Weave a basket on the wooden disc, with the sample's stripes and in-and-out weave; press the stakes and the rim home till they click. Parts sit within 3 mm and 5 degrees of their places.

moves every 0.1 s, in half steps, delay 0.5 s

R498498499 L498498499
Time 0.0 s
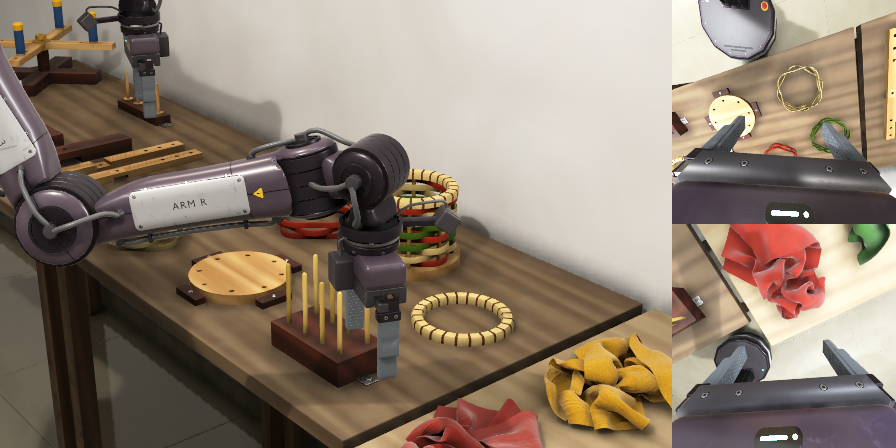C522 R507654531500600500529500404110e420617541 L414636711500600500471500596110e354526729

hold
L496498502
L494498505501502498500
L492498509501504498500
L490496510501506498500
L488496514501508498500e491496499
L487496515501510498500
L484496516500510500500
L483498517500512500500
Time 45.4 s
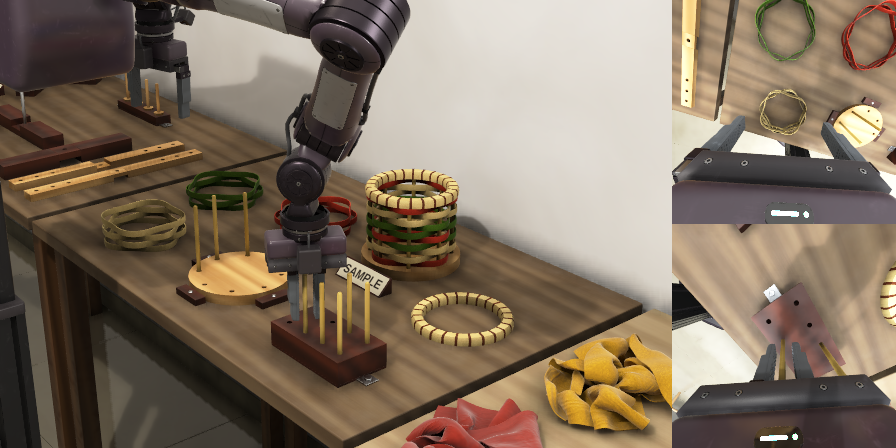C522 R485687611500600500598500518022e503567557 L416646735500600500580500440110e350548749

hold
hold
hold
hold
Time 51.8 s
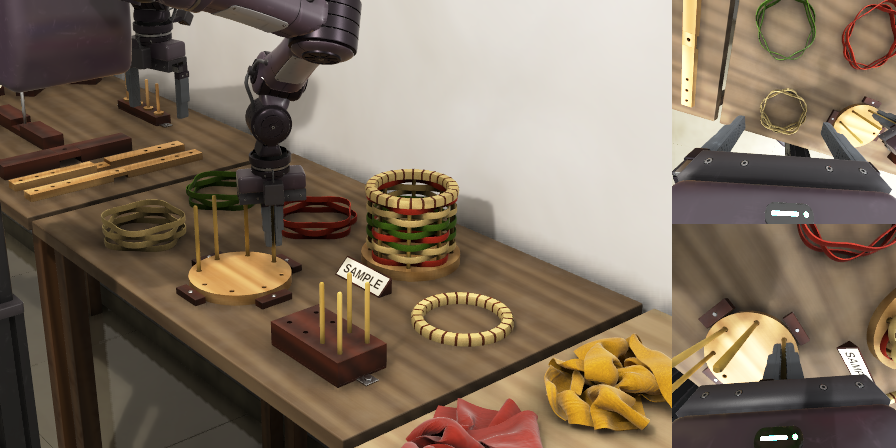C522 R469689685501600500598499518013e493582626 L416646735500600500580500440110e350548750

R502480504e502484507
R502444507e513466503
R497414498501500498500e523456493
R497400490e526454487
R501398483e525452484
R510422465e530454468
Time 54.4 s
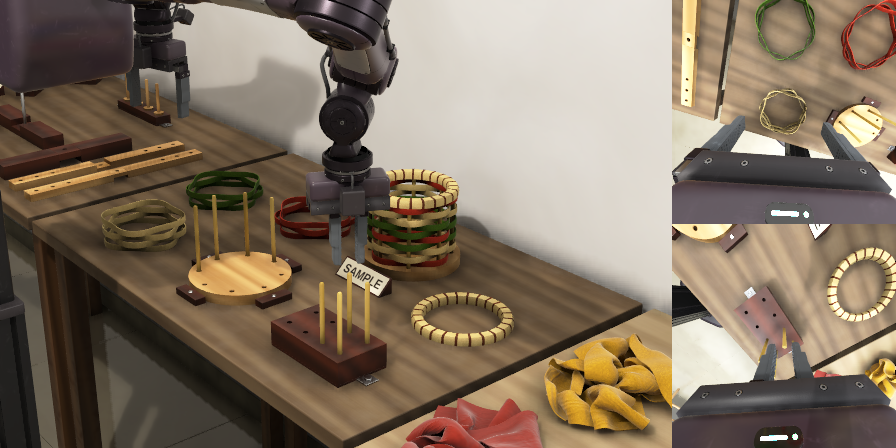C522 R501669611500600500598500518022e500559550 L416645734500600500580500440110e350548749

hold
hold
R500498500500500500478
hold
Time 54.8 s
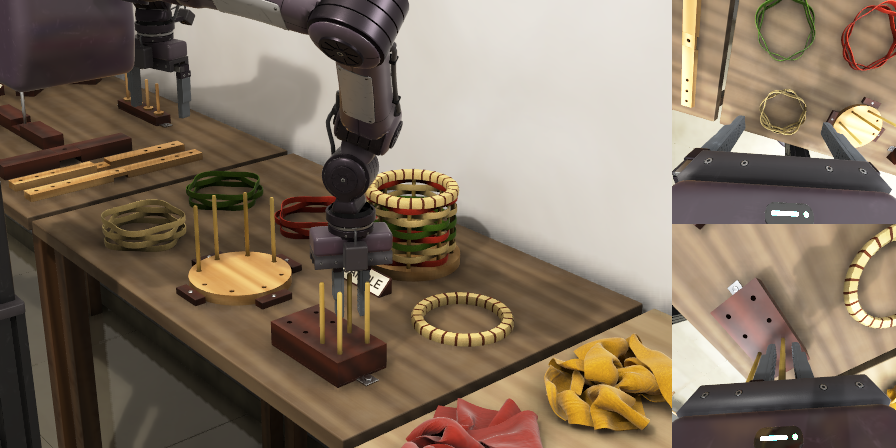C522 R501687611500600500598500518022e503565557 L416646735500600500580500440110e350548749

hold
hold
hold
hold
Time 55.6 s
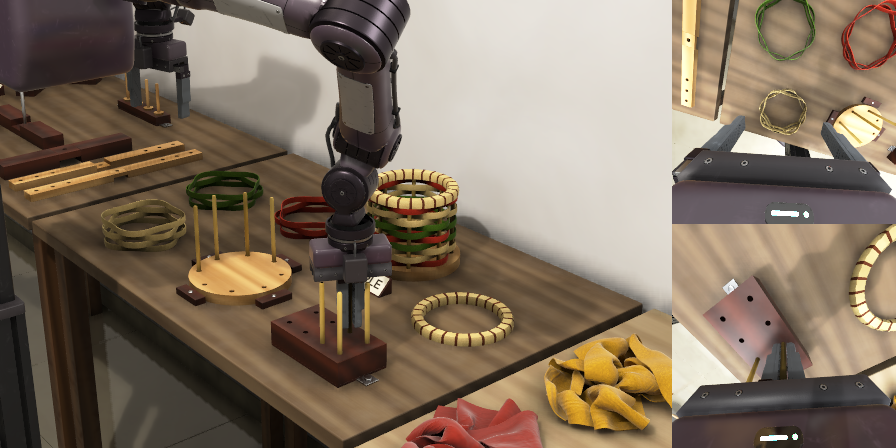C522 R501688611500600500598500518006e503566558 L416645735500600500580500440110e350548749

R498500503
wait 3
R497474500
R497446500
R496420502
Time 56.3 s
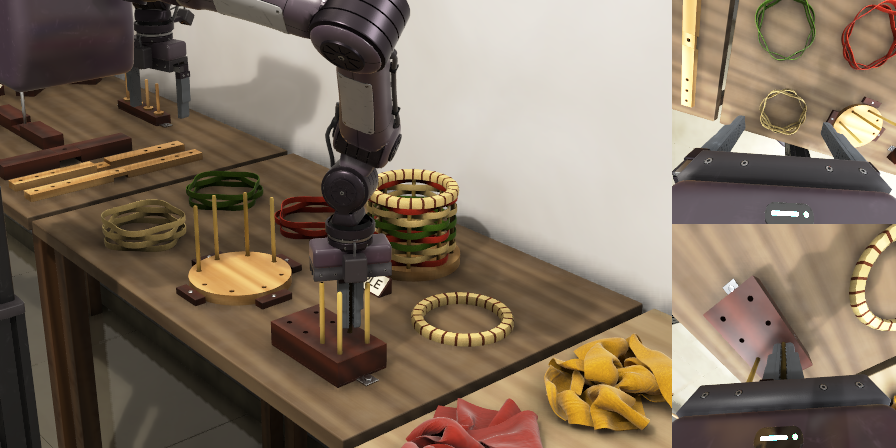C522 R501688611500600500598500518005e503566558 L416645734500600500580500440110e350548749

R491406505
R472426519
R452456538
R434480558e531504560
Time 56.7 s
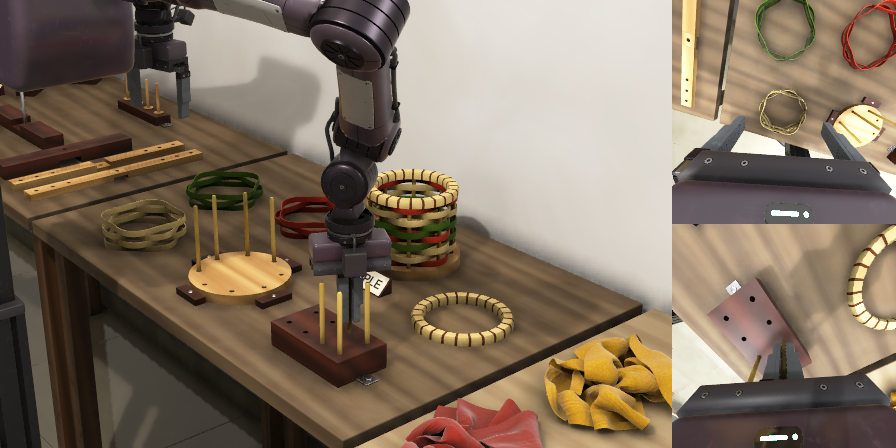C522 R501683611500600500598500518005e502563555 L416645735500600500580500440110e350548749

R421494568
R417498570
R414500570
R414500570e518526613
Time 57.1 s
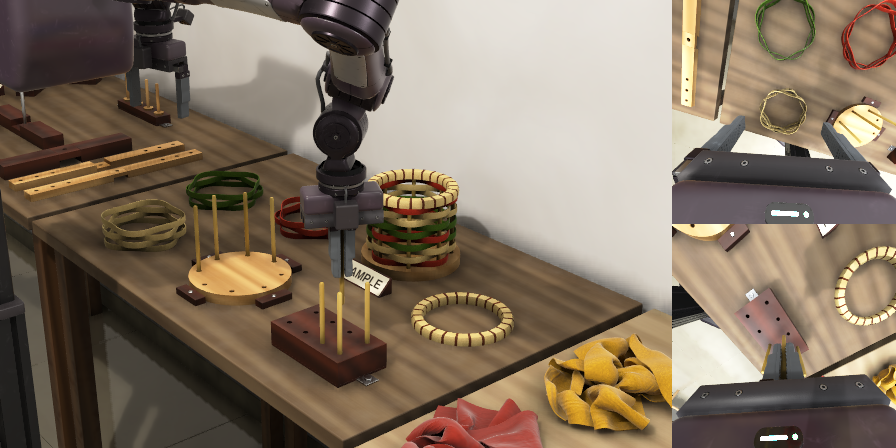C522 R495668616500600501598500518005e502559553 L416645734500600500580500440110e350548749

R416498571
R417498570
R417500570
R417500570e474524617
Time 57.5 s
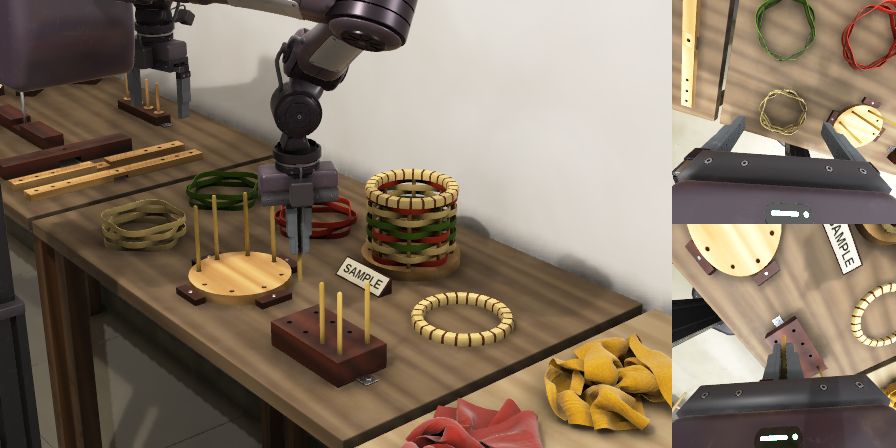C522 R478667632500600500598500518005e508564573 L416646735500600500580500440110e350548749

R418500568e466502624
R427510560e461500607
R440524550
R463548527
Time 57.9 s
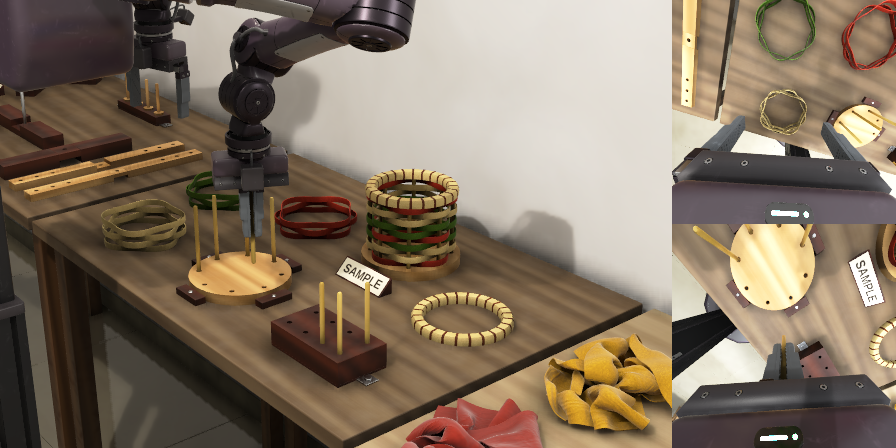C522 R459667648500600500598500518005e507571599 L416645735500600500580500440110e350548749

R487562507
R498552499
R500532497e493526492
R500514497
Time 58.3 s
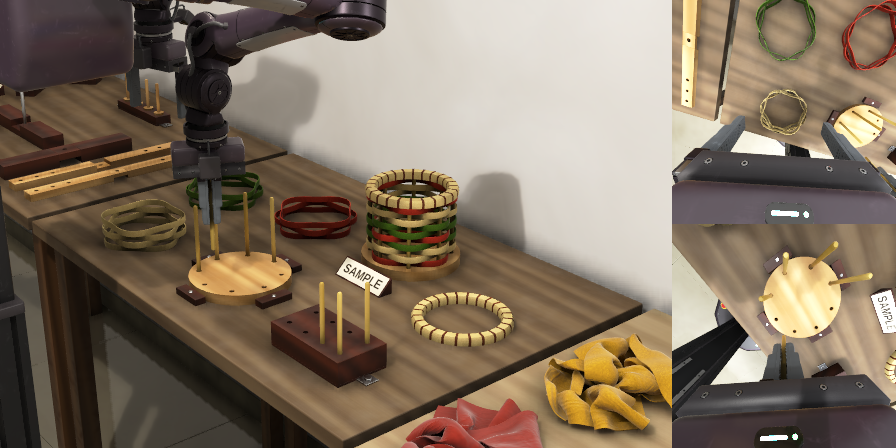C522 R443670662500600499598500518005e499574622 L416646735500600500580500440110e350548749

hold
hold
hold
hold
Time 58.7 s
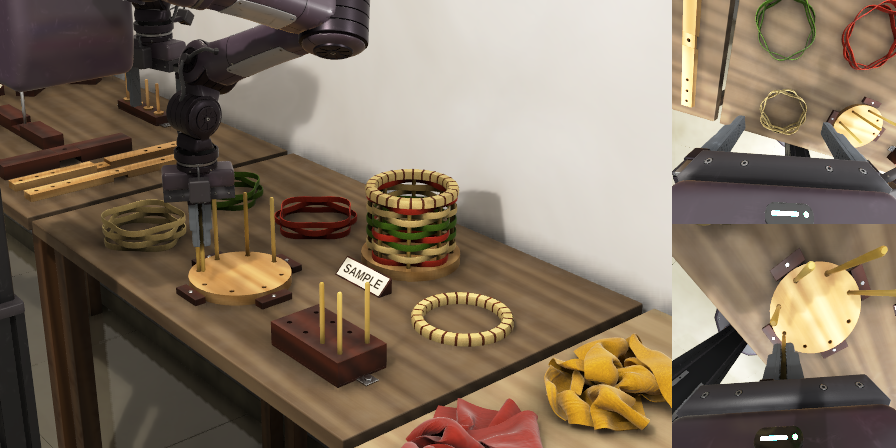C522 R442681663500600500598500518005e495581623 L416645735500600500580500440110e350548749

hold
hold
R501498496
hold
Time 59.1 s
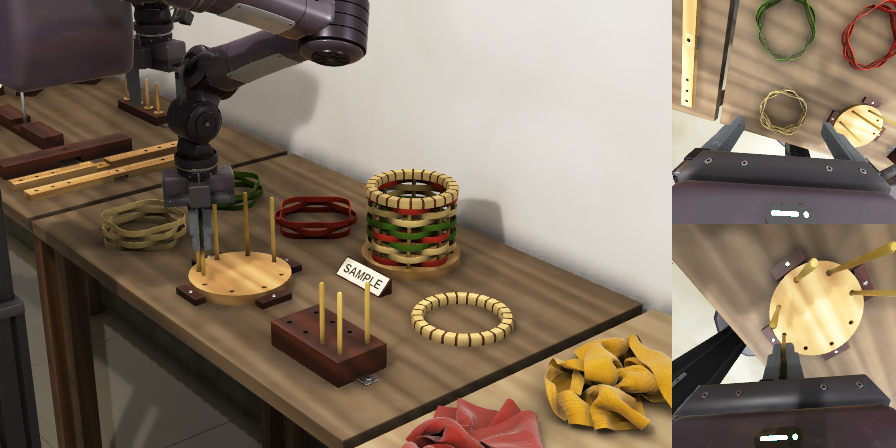C522 R442681663500600500598500518005e495581622 L416646735500600500580500440110e350549749

R500500497
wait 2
R499506494
R499514494
R501518496
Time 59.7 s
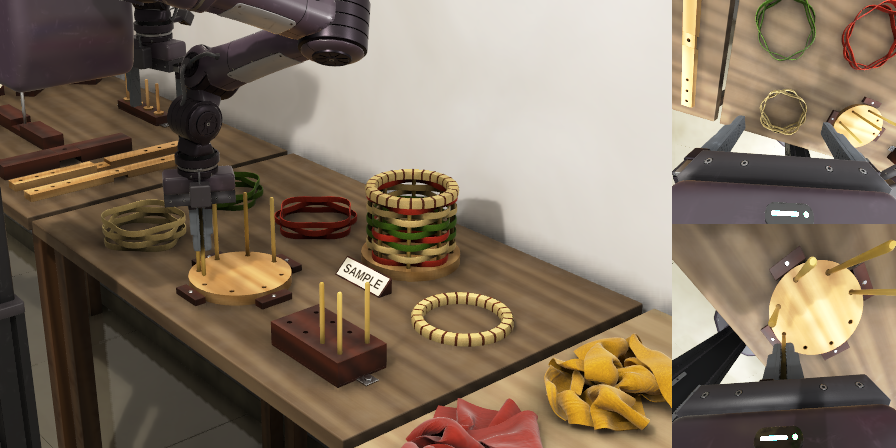C522 R442681663500600500598500518005e496581622 L416646735500600500580500440110e350549749

R500518497
R500522497
R501526496
R501524496
R502518494
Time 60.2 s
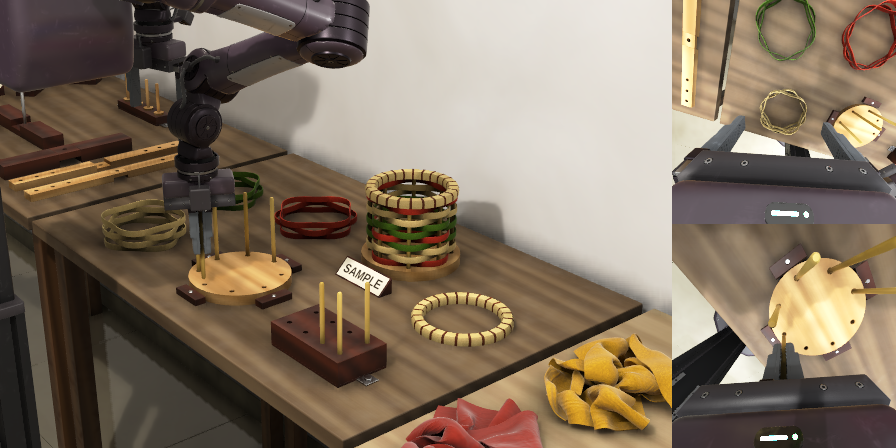C522 R442684663500600500598500518005e495583622 L416646735500600500580500440110e350549749

R502524494
R503528492497500500500
R503530492
R502528491498502499516
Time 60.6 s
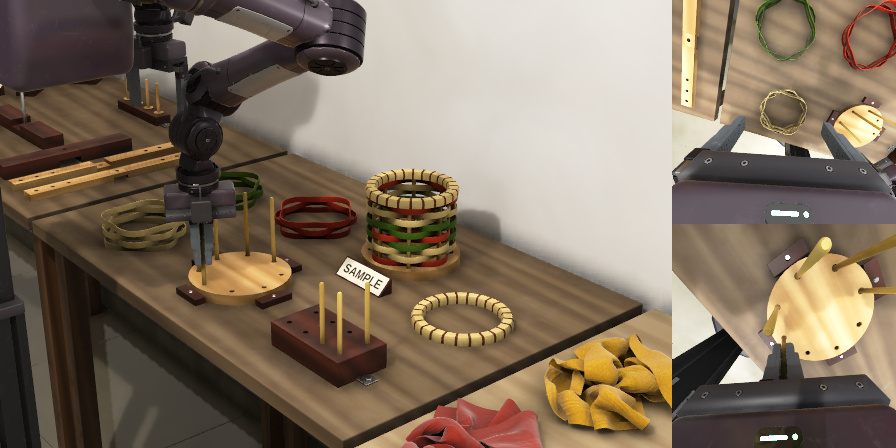C522 R442688663500600500598500518005e494585622 L416645735500600500580500440110e350548749

R502528491498502499500
hold
hold
R503528490
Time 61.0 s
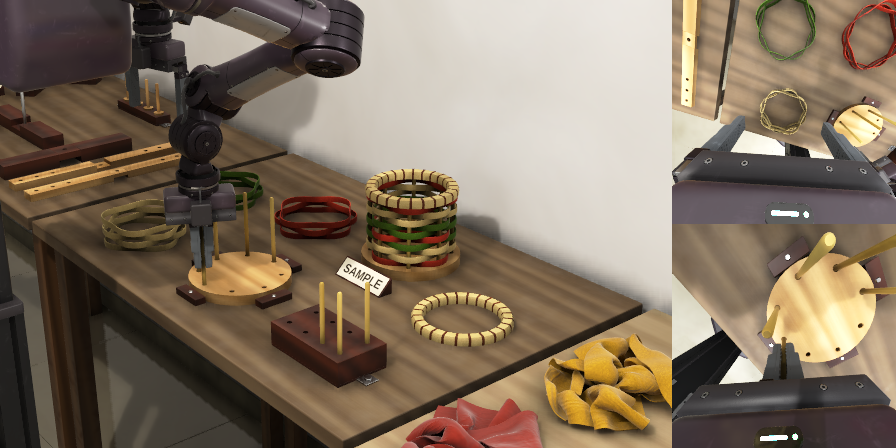C522 R442689663500600500598500519006e494585621 L416645735500600500580500440110e350548750

hold
hold
hold
R498506496
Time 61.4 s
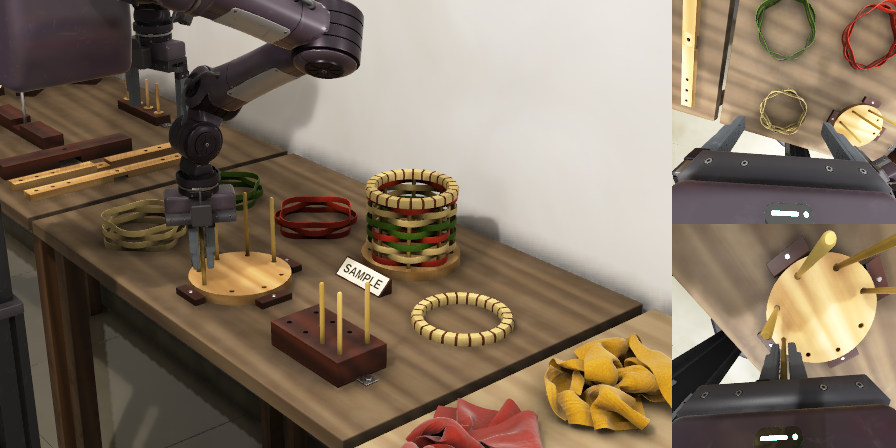C522 R442689663500600500598500518022e494585621 L416646735500600500580500440110e350549750

R495482503498500499500
R493444505e508474509
R497412498502500501500e519454505
R501402493e523444503
R506402487e523424510
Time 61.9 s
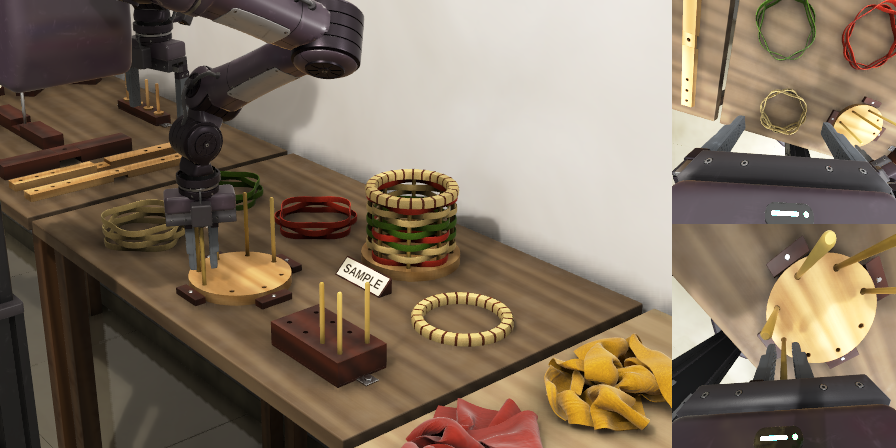C522 R442689662500600500598500518022e494586621 L416646735500600500580500440110e350549750

R522422472500502500500e527412498
R538452451498504499500e532432469
R553478433500506500500e537462430
R563494420500508500500e541476403
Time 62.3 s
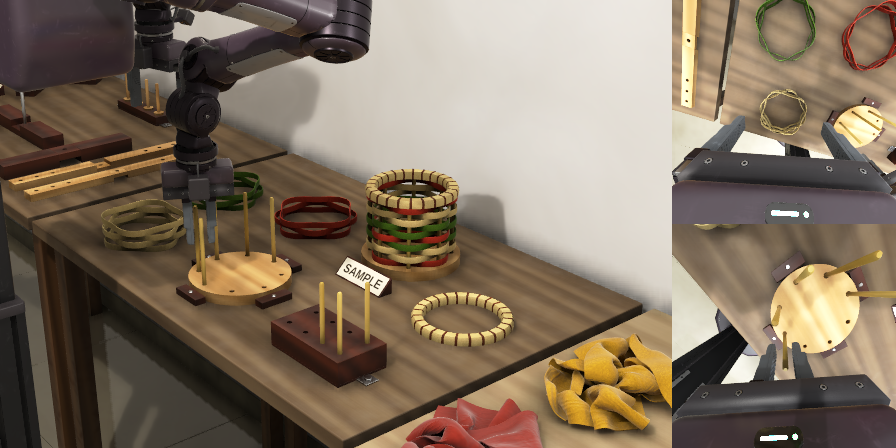C522 R441673663500600501598500518022e497577623 L416645735500600500580500440110e350549749

R567498415500508500500e535490382
R567500415500508500500
R567502415500508500500
R567500418500510500500
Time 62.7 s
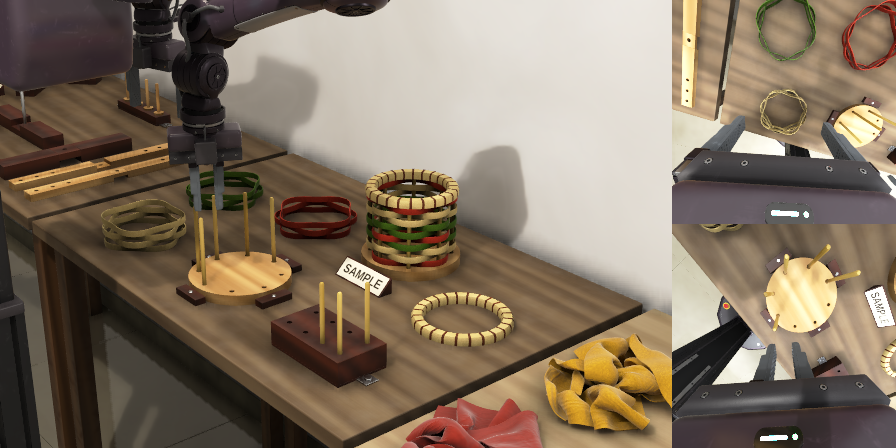C522 R449661654500600500599500515022e505563615 L416646735500600500580500440110e350548749

R569500416498510499500
R569498416498508499500
R569498417500508500500
R566502417500508500500
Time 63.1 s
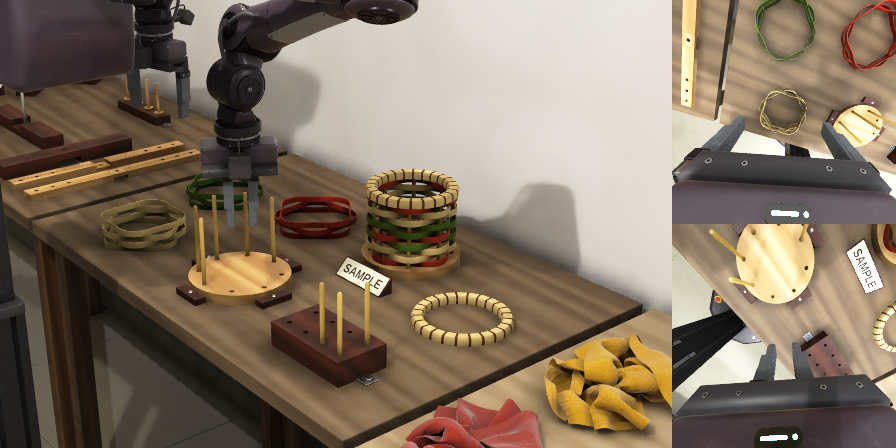C522 R464661635500600501600500509022e510560587 L416645735500600500580500440110e350549749

R561508423500508500500
R551520436500508500500
R531550461498504499500
R514580483
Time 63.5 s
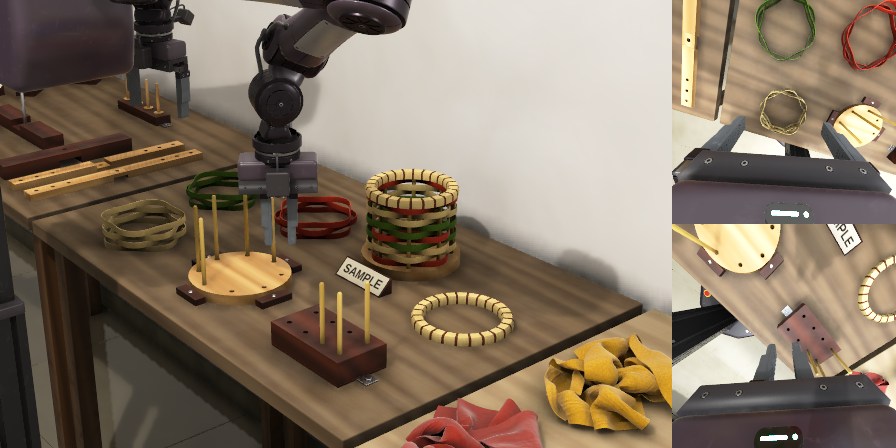C522 R480661617500600501600500502022e504556556 L416645735500600500580500440110e350549749

R504592495e524532534
R500588500e520540536
R496570499e515534530
R497546498
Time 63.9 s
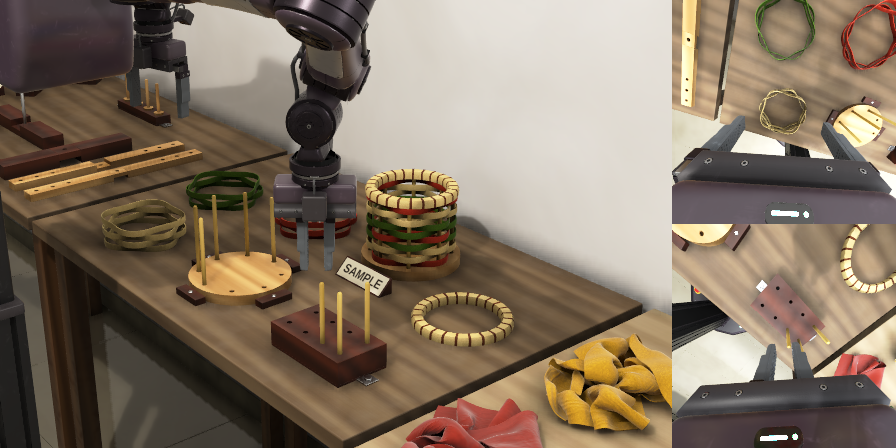C522 R491667604500600501600500497022e495556541 L416645734500600500580500440110e350549749

R498520499
R498504499
hold
R498500499500500500478
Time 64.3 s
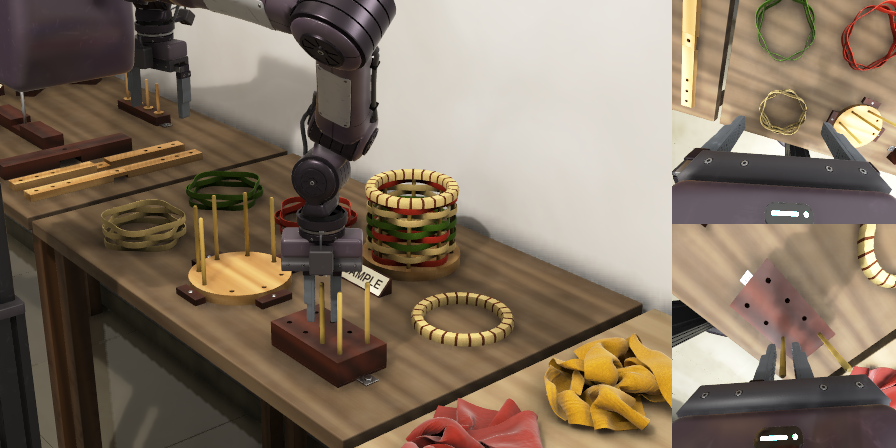C522 R491686603500600500600500497022e499564549 L416646735500600500580500440110e350548749

hold
hold
hold
hold
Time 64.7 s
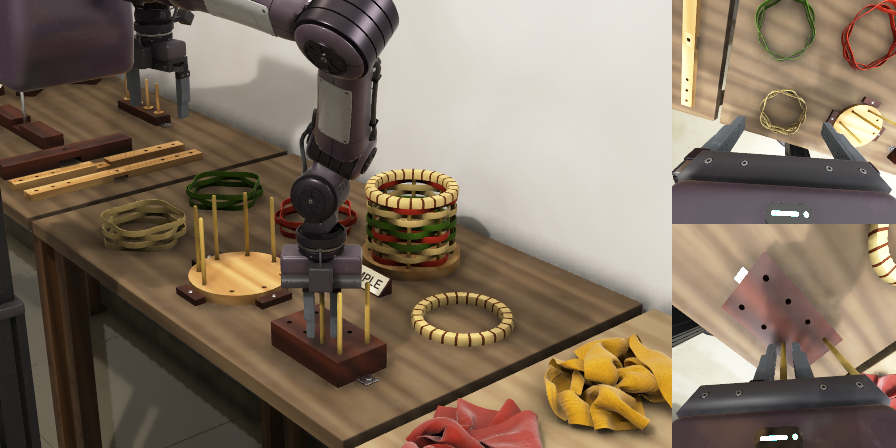C522 R491688603500600500600500497022e499565550 L416645734500600500580500440110e350548749

hold
hold
hold
hold
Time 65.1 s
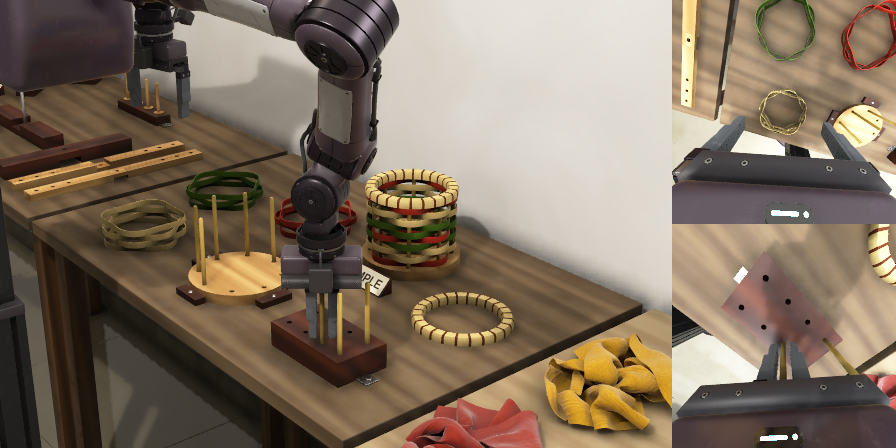C522 R491688603500600500600500497006e499565550 L416645735500600500580500440110e350548749

hold
R497500500
hold
R497498500
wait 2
R498476499
R498452499
R499428502
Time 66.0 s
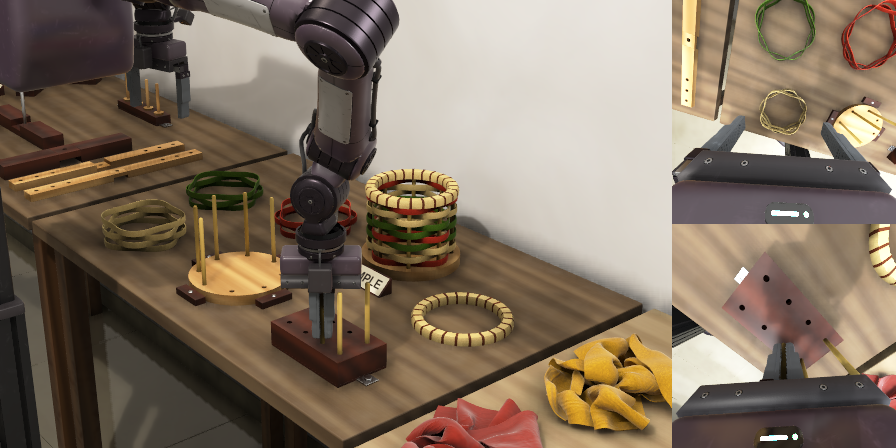C522 R491688604500600500600500497005e500565551 L416645735500600500580500440110e350548749

R496412505
R491426524
R487450546
R480474574e545506572
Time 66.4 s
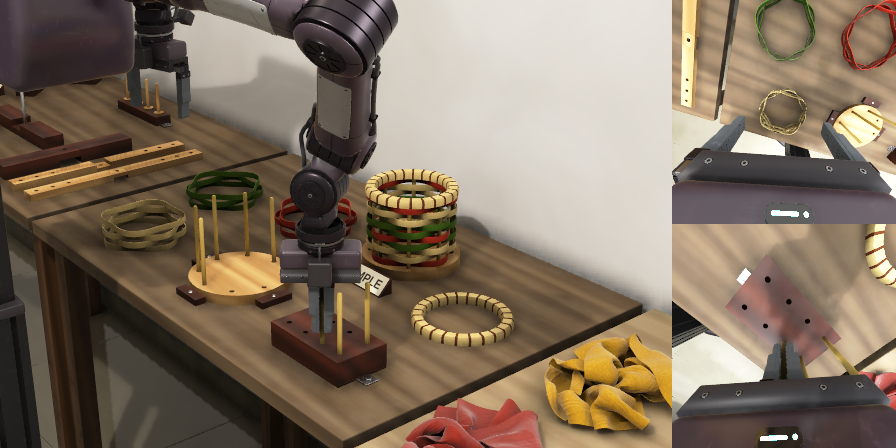C522 R491683604500600500600500497005e498563548 L416645735500600500580500440110e350548749

R475492593
R473498599
R470500599
R469498598
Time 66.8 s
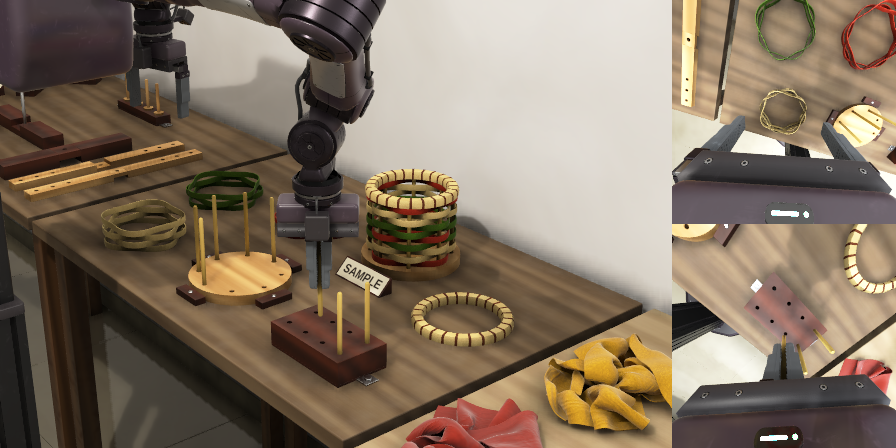C522 R490668609500600500600500497005e497559546 L416645734500600500580500440110e350548749

R468498595e515516614
R470498596e507512610
R473498599e498512606
R473498599
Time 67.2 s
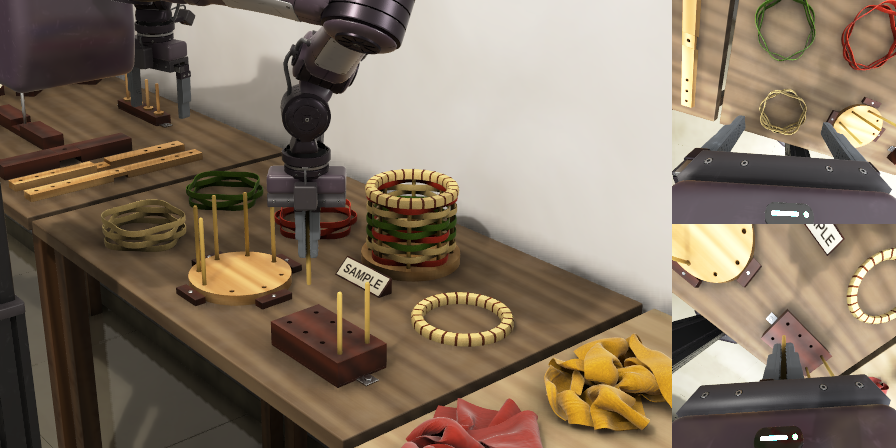C522 R484667630500600500600500497005e507563569 L416646735500600500580500440110e350549749

R472502593
R476514578
R483530560
R490548533
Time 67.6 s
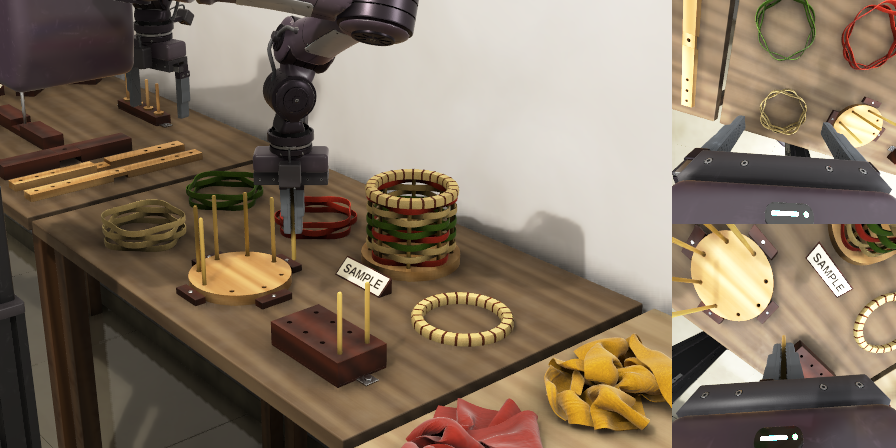C522 R478667652500600500600500497005e509567593 L416645735500600500580500440110e350548749

R497560508
R501548498
R502528497e495508506
R500512497
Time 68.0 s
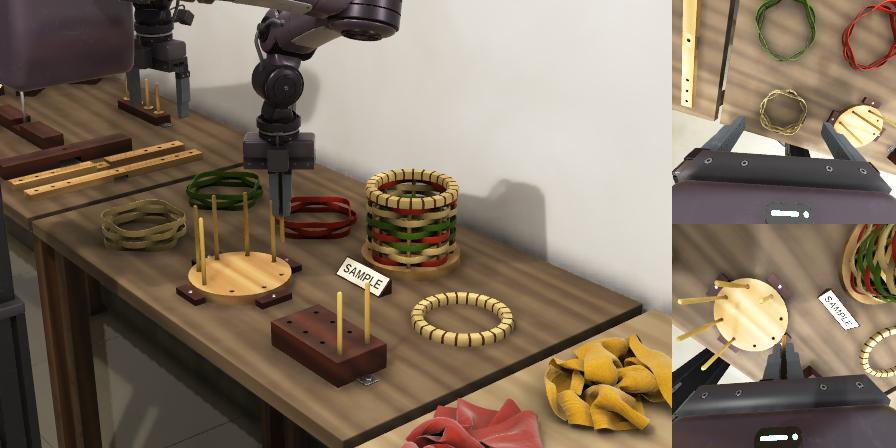C522 R473670671500600499600500497005e504571611 L416646735500600500580500440110e350548749

hold
hold
hold
R501500496
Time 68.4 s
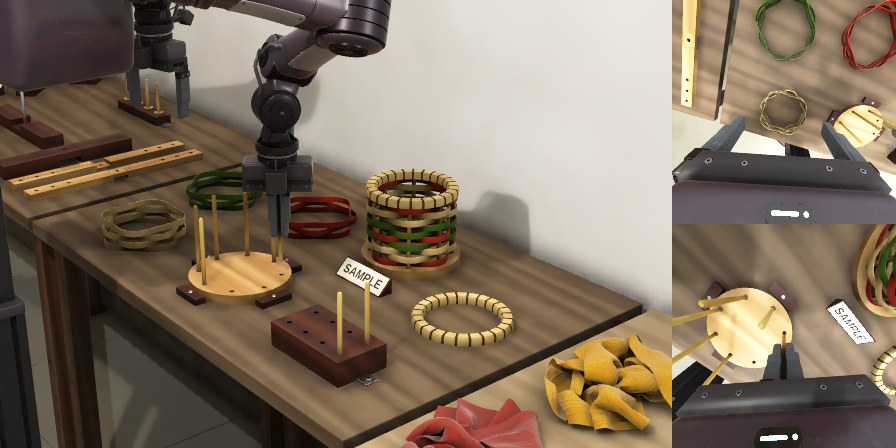C522 R473681672500600500600500497005e502576614 L416645735500600500580500440110e350548749

hold
R501500496
R501500496
hold
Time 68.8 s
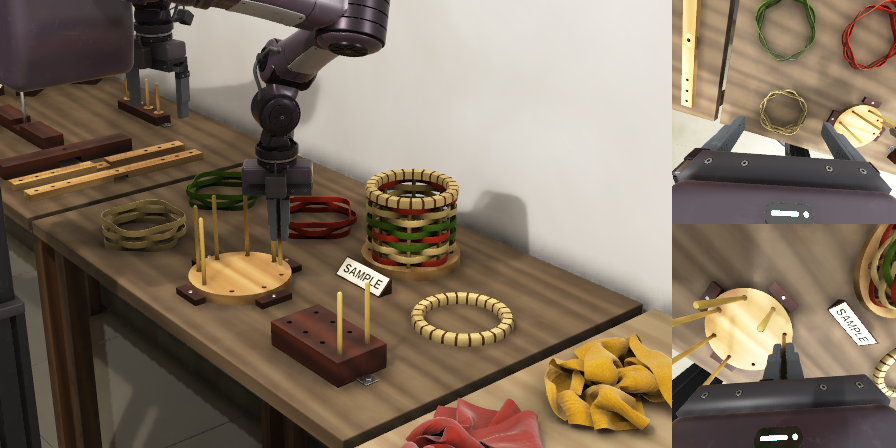C522 R472681673500600500600500497005e502576614 L416646735500600500580500440110e350548749

hold
R499504494
R499510494
R499516494
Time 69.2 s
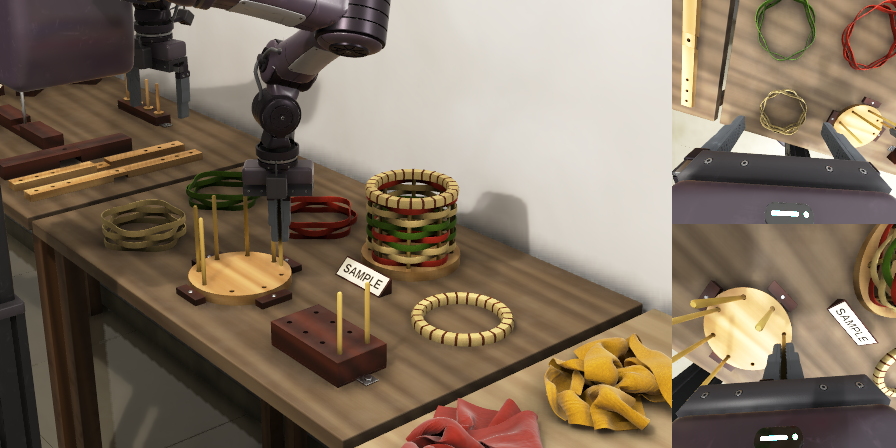C522 R473681672500600500600500497005e502576614 L416646735500600500580500440110e350548749

R500518497
R500522497
R499526494
R501526493
R500526490497500500500
